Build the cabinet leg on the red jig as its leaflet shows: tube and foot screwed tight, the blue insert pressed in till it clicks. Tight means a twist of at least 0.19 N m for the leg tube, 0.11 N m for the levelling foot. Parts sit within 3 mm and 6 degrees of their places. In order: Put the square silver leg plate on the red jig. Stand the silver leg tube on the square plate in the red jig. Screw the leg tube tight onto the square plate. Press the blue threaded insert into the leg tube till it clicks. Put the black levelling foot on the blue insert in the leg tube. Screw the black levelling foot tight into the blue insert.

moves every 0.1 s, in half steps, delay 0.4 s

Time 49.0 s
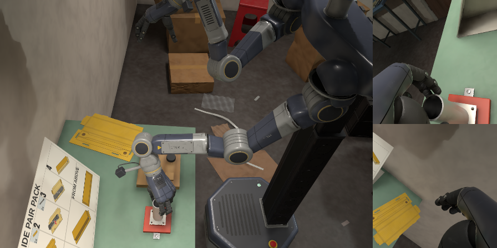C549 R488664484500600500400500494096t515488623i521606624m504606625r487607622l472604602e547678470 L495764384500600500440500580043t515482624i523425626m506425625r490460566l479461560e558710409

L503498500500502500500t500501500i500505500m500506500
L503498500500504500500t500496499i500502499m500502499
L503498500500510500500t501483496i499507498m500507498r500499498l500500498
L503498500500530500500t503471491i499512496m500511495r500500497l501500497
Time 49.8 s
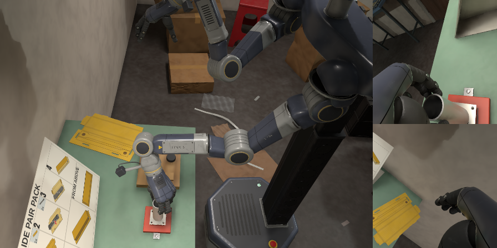C549 R488664485500600500400500494096t515488623i521606624m504606625r487607622l472604602e547678470 L495764384500600500444500583032t515478624i523431625m506431625r490460566l479461560e558711409

L502500501499606502500t501477493i499514496m499510496r500500497l500500498
L502500501500604500500t501479494i499513497m499509497l500500498
L502498501500604500500t500481495i499510497m500508497r500500497l500499498
L502498501499604502500t500483496i499510498m500507498r500499497l500499498e554512486
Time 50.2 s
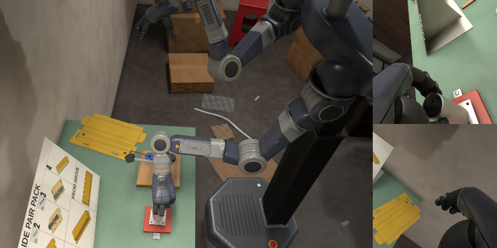C549 R488664485500600500400500494096t515488623i521606624m504606625r487607622l472604602e546678470 L495764383500600501497499600030t516476624i523431625m506432624r490460562l479460556e573721406

L502498501500600503500t500485497m500506498l500499498e534504469
L502498501502596501500i499509498
L503498500502594501500t500485497m500505498r499499499l500499499
L502500501502596501500t500486496
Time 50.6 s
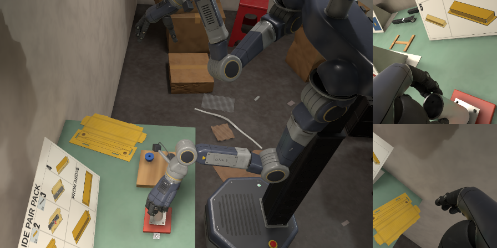C549 R488664484500600500400500494096t515488623i521606624m504606625r487607622l472604602e546678470 L495764383501600501563499578030t516476624i524431625m506432624r491460559l479460554e591727404

L502500501501602498500t500486497i499508498r499498499
L502500501501604498500t500487497
L502498501503606500500t500484496i499509498m500506498
L504498501501606498500t500483496i499510498e423444427
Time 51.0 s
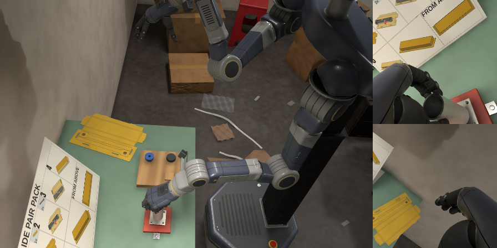C549 R488664484500600500400500494096t515488623i521606624m504606625r487607622l472604602e546678470 L495764384500600500600500504031t515477624i524431625m506432625r490459557l478459551e596728398

L504498501501606498500t501482496m500507498
L504498501501592498500
L503498503501570498500
L504496501501542498500t501484496m500507498
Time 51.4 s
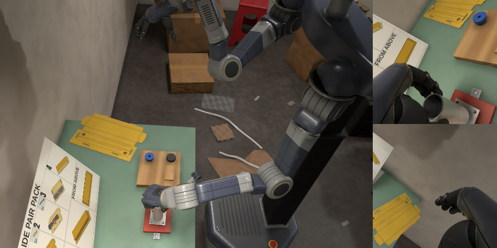C549 R488664484500600500400500494096t515488623i521606624m504606625r487607622l472604602e546678470 L495764384500600499573500432031t515477624i524431625m506432624r490457556l478458551e584721386

L504496501500516500500
Lt501485496i498509497m500506498
Lt501486497i498509498
hold
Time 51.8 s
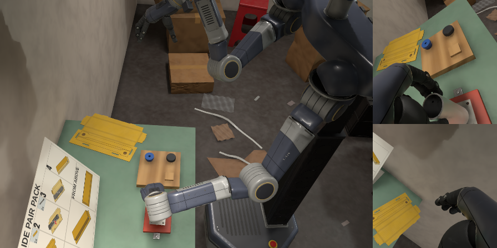C549 R488664484500600500400500494096t515488623i521606624m504606625r487607622l472604602e546678470 L495764384500600500513500401030t515476624i524431625m506431625r490457556l478458551e568708376

Lt501485496
L500498503500500500500t502484496i499510498
L502498504
hold
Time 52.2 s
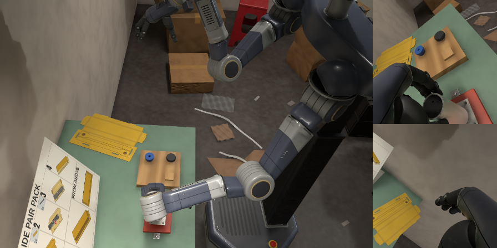C549 R488664484500600500400500494096t515488623i521606624m504606625r487607622l472604602e546678470 L495764384500600500506500400031t514477624i523431625m506431625r490457556l478458551e566707376

hold
Lt501489498i499507499m500504499
L503498503500496500500t500497500i500502500m500501500
L503498503500480500500t500501500i500499500m500499500
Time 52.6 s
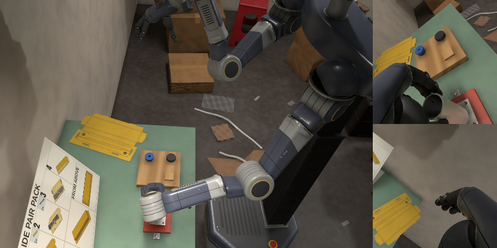C549 R488664484500600500400500494096t515488623i521606624m504606625r487607622l472604602e546678470 L495764384500600500506500400031t515477624i523431626m506431625r490457556l478458551e566707376

L503498503500460500500t500502500i500498500m500498500
L503498503500436500500t501503500i500496500m500496500
L502498501500414500500t501503500i500495500m500496500
L502498501499404502500
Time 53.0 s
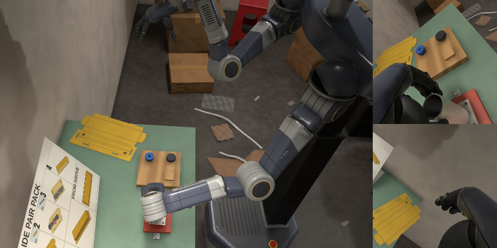C549 R488664484500600500400500494096t515488623i521606624m504606625r487607622l472604602e546678470 L495764384500600500510500400032t514478625i524431626m506431625r490457556l478458551e566707376

L503498503499404502500m500498500r500502504l501502503
L502498501500404500500r500501504l500501503
L500498503500404500500m500499500r500502507l500501504
L500498503500406500500l500501502
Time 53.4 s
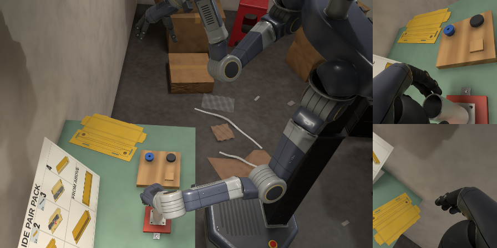C549 R488664484500600500400500494096t515488623i521606624m504606625r487607622l472604602e546678470 L495764384500600500560500420040t515481625i524426626m506427625r490457556l478458551e579717381

L500500503498406499500r500500504l501502504
L500500503498406499500r500500502l501501504e509508539
L502498501497404500500r500500502e491504542
L503500503498404499500r500500502
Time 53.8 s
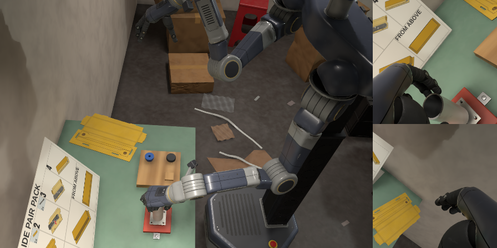C549 R488664484500600500400500494096t515488623i521606624m504606625r487607622l472604602e546678470 L495764384500600501598500481042t515482624i524425626m506425625r490459561l478459555e593726394

L502500504498404499500l500500501
L500500503498402499500r500500501
L500498503498402499500
L502498501498404499500
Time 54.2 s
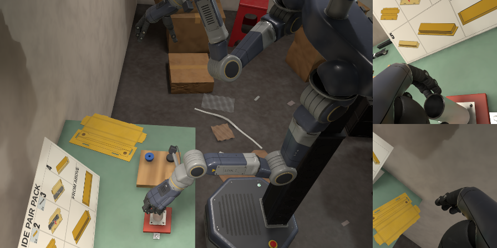C549 R488664484500600500400500494096t515488623i521606624m504606625r487607622l472604602e546678470 L495764383500600501585500552042t515482624i524425626m506425625r490460565l479461559e595728403

L502498501500404497500
L502498504500402497500
L503496505500404497500
L503496505501422498500
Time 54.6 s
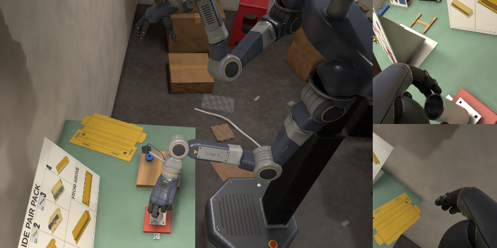C549 R488664484500600500400500494096t515488623i521606624m504606625r487607622l472604602e546678470 L495764383499600500528500596042t515482624i524425626m506425625r490459566l478461560e584725405

L502496504500444500500
L503498503500470500500
L504498501500490500500
hold
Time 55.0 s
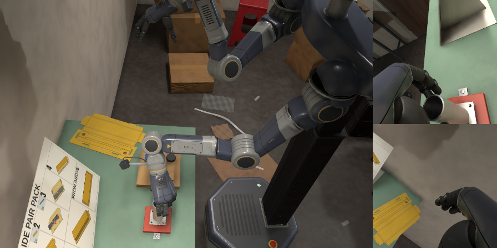C549 R488664485500600500400500494096t515488623i521606624m504606625r487607622l472604602e546678470 L495764384500600500457500590042t515482624i524425626m506425625r490460566l478461560e564716409

hold
hold
hold
hold
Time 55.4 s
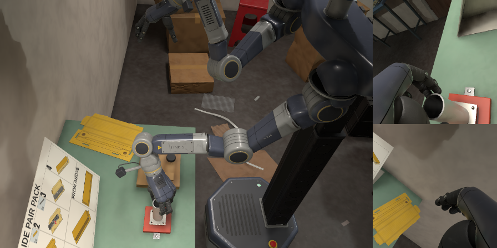C549 R488664484500600500400500494096t515488623i521606624m504606625r487607622l472604602e546678470 L495764384500600500440500580042t515482624i524425626m506425625r490460566l478461560e558710410

L501498498
hold
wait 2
Lt500494500i500507499m500505500
L503498503500502500500
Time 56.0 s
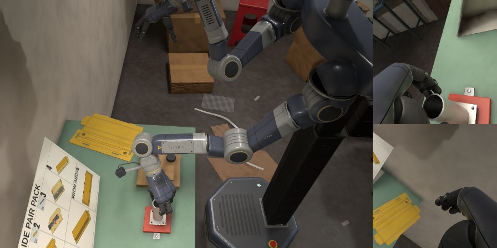C549 R488664485500600500400500494096t515488623i521606624m504606625r487607622l472604602e546678470 L495764384500600500440500580042t515482624i524425626m506425625r490460566l478461560e557710410

Li500506500
Lt500499500i500499500m500499500
L503498500500504500500t501487497i499505499m500504499r500500499l501500499
L503498500500510500500t502475493i499511497m500510497r500500497l501500497
L503498500500530500500t503470490i498515496m500513495
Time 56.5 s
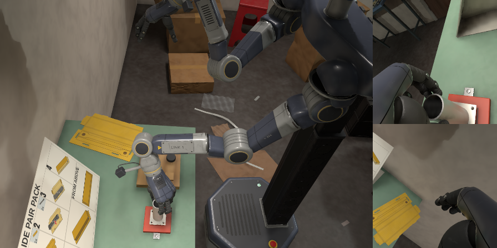C549 R488664485500600500400500494096t515488623i521606624m504606625r487607622l472604602e546678470 L495764384500600500441500581034t515479625i524430625m506429625r490460566l478461560e557710410

L503498500500556500500t502473491r500500497
L503500500500580500500t502474492i498516496m499512496r500500497l501500498
L503500500500596500500t501476493i499515496l501499498
L503500500499602502500t501477494m499511497r500500497l501499498
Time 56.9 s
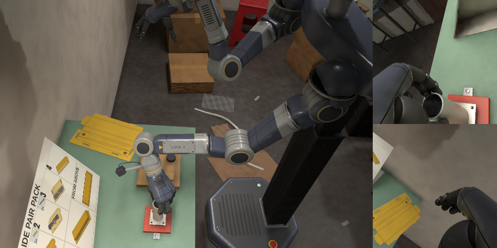C549 R488664485500600500400500494096t515488623i521606624m504606625r487607622l472604602e546678470 L495764384500600500446500584031t515476624i524430625m506431625r490460564l479461558e558711410

L502500501499604502500t501479494i499512497m500509497r500500497l500500498
L502500501500606500500t500482495i499510498m500507498l500500498
L502500501500606500500t500484496i499509498m500506498r500499497l500500498
L502498501502604501500t500485496m500505498l500499498e554510483
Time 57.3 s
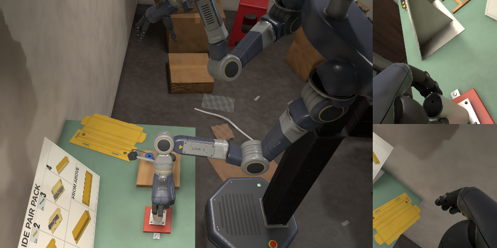C549 R488664485500600500400500494096t515488623i521606624m504606625r487607622l472604602e546678470 L495764383500600500508500600030t515476624i524431625m506432625r490460561l479460555e573721407

L502498501502600501500t500486497i499509498e536502467
L503500500500596503500t500487497r500499499l500499499
L503500500502594501500t500486497l500499499
L502498501500596500500r500499499
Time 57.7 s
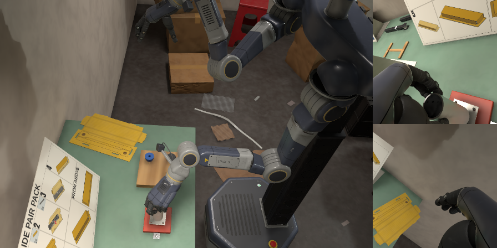C549 R488664484500600500400500494096t515488623i521606624m504606625r487607622l472604602e546678470 L495764384501600500577499563030t515476624i524430625m506431625r490459558l479460553e591728405

L502500501500600500500
L502500501503604500500e445468429
L502498501504606498500
L503498500501606498500
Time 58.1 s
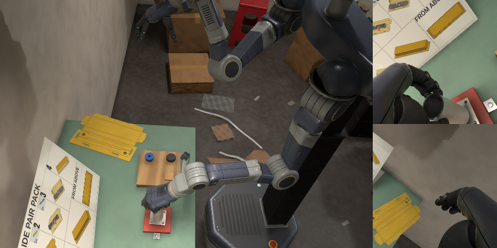C549 R488664484500600500400500494096t515488623i521606624m504606625r487607622l472604602e546678470 L495764384500600499600500495031t515476624i524430625m506431625r490458557l478459551e595727399

L504498501500606500500
L504498501502592501500
L503498503501568498500
L503498503500542500500t501484496i498509498r499499499
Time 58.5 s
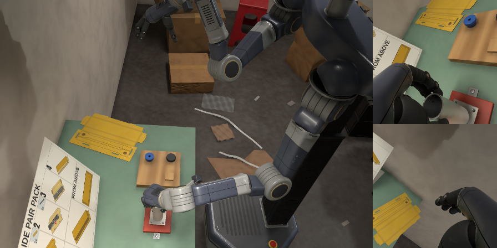C549 R488664484500600500400500494096t515488623i521606624m504606625r487607622l472604602e546678470 L495764384500600500566499425031t515477624i524431625m506431625r490458556l478458551e584721385

hold
hold
L504498501500500500500
Lt501483496m500506498
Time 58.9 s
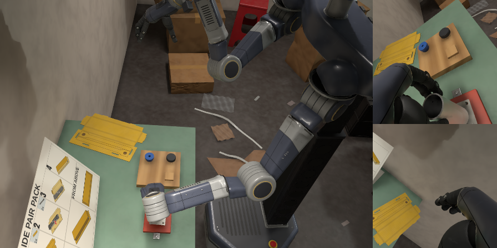C549 R488664484500600500400500494096t515488623i521606624m504606625r487607622l472604602e547678470 L495764384500600500510500400031t515477624i524431625m506431625r490458556l478458551e568708377

L502498501t500488498i499507499m500505499
Lt500497500i500502500m500501500
L502498501498494499500t500501500i500499500m500499500
L502498501498478499500t500502500i500498500m500498500
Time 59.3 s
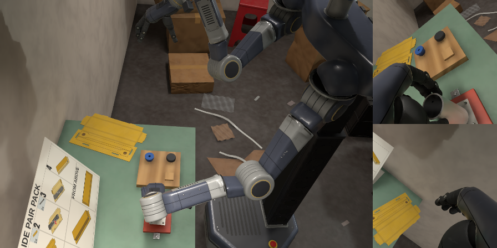C549 R488664484500600500400500494096t515488623i521606624m504606625r487607622l472604602e547678470 L495764384500600500506501400031t515476624i523431625m506431625r490457556l478458551e566707377

L503498503500458500500t500503500i500497500m500497500
L503498503500432500500t500504500i500496500m500496500
L503498503499412502500t501503500m500498500
L503498503499406502500m500498500r500502502l500501502
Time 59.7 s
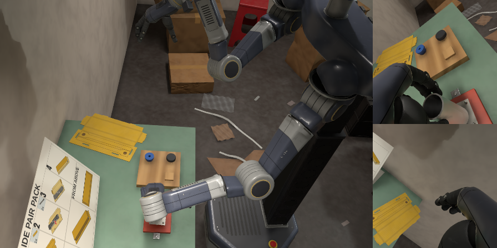C549 R488664484500600500400500494096t515488623i521606624m504606625r487607622l472604602e547678470 L495764384501600500510500401034t514478625i523429626m506430625r490457556l478458551e566707377

L502498501500404500500r500501503l500501503
L500498503500404500500r500502507l501503504
L500498503500404500500m500499500l501501505
L502498501499406502500
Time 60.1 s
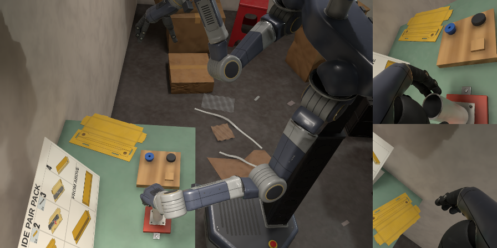C549 R488664484500600500400500494096t515488623i521606624m504606625r487607622l472604602e547678470 L495764384500600500561500421041t515482625i523425626m506426625r490457556l478458551e579717382

L502500501497406500500r500500502l500500503
L500500503498406499500r500500502e507508538
L500498503500404500500r500500502l500500502e488504539
L502500504498404499500r500500502
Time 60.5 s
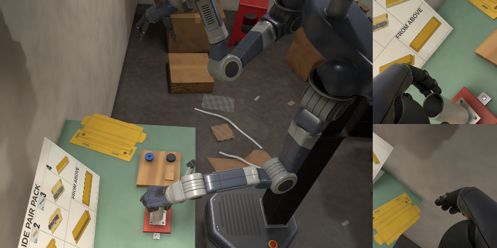C549 R488664484500600500400500494096t515488623i521606624m504606625r487607622l472604602e546678470 L495764383500600501599500483042t515482625i523425626m506425625r490460562l479461556e592726394

L502500504498404499500r500500502
L500498503498404499500l501500501
L502500501498402499500
L502498501498402499500
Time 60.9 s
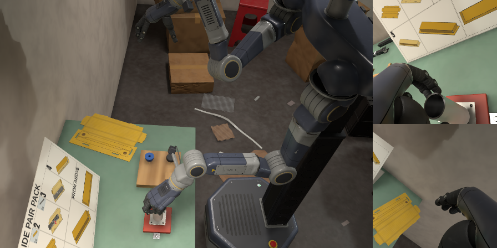C549 R488664484500600500400500494096t515488623i521606624m504606625r487607622l472604602e546678470 L495764383500600501585499553042t515482625i523425626m506425625r490460565l478461559e595728403

L502498504500404497500
L502498504500404497500
L502496504500406497500
L503496505500424497500
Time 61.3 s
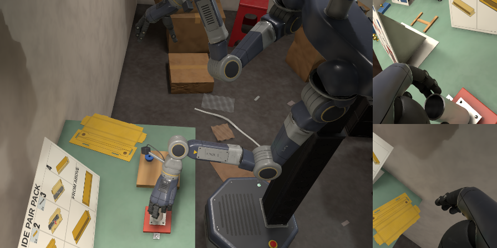C549 R488664484500600500400500494096t515488623i521606624m504606625r487607622l472604602e546678470 L495764383499600501526500597042t515482625i523425626m506425625r490460566l479461560e584725406

L505496504500446500500
L503496503500470500500
hold
hold
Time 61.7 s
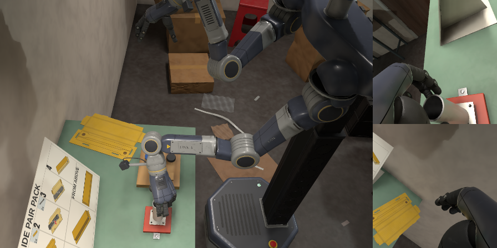C549 R488664485500600500400500494096t515488623i521606624m504606625r487607622l472604602e546678470 L495764383500600500456500590042t515482625i523425626m506425625r490460566l479461560e564715409

hold
Lt500495500i500505500m500504500
L503500500500502500500t500494500i500506500
Li500506500m500504500
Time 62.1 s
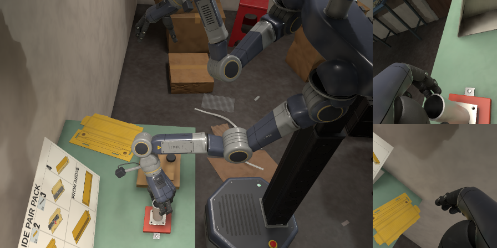C549 R488664484500600500400500494096t515488623i521606624m504606625r487607622l472604602e546678470 L495764384500600500440500580042t515482625i523425626m506425625r490460566l479461560e557710410

L503498500500502500500t500500499i500504500m500504501
L503498500500504500500t500493498i500503499m500502499r500500499
L503498500500510500500t501482496i499508498m500506498r500500497l500500498
L502498501500530500500t502471492i499513496m500510496
L503498500500554500500i498514496m500510496r500500497l501500497
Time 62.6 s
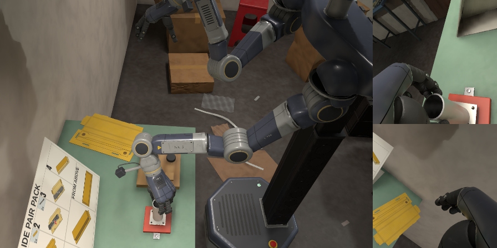C549 R488664485500600500400500494096t515488623i521606624m504606625r487607622l472604602e546678470 L495764384500600500441500580035t515479625i524430626m506429625r490460566l479461560e557710410

L503498500500580503500t502474492i498516496m500511496r500500497
L503500500500598503500t502476493i498515496m500510497l501499498
L503500500500604500500t502478494i499514496m500509497r500500497l500500498
L502500501498604499500t502480495i499512497m500507498l500500498
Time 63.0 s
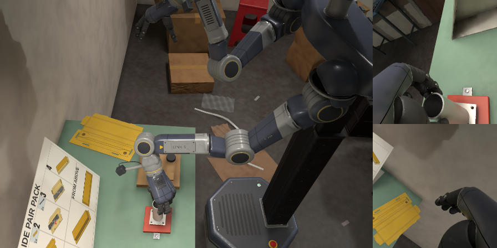C549 R488664484500600500400500494096t515488623i521606624m504606625r487607622l472604602e546678470 L495764384500600500450500587030t515476624i524430626m506431624r490460564l479461558e560712410

L500500503499604502500t501482495i499511497m500506498r500499497l500500498
L500500503499606502500t501484496i499510498m500505498r500499497l500499498
L502498501500604500500t501485497i499509498l500499498e551510483
L502498501502600501500t501486497m500504499r500499498l500499498e533502468
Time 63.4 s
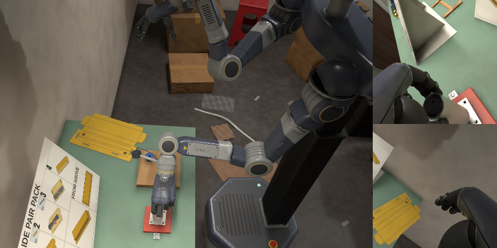C549 R488664485500600500400500494096t515488623i521606624m504606625r487607622l472604602e546678470 L495764383500600501518499598030t515476624i524431626m506432624r490460561l479460556e579724407

L502500501502596501500t501487497r500499498l500499498
L502500501502594501500
L502500501502594501500i498509498r500499499
L503500500500598500500
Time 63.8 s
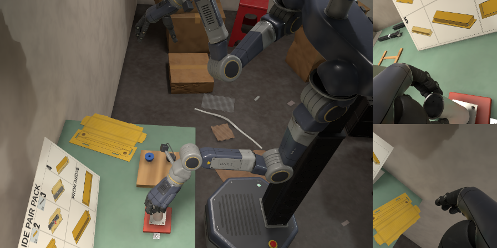C549 R488664484500600500400500494096t515488623i521606624m504606625r487607622l472604602e546678470 L495764384501600500583499555030t515476624i524430626m506431624r490459558l478459553e594728404

L503500503501602498500e446472433
L503500503501604498500t501486497
L503500500501606498500i499510498
L504500501501606498500
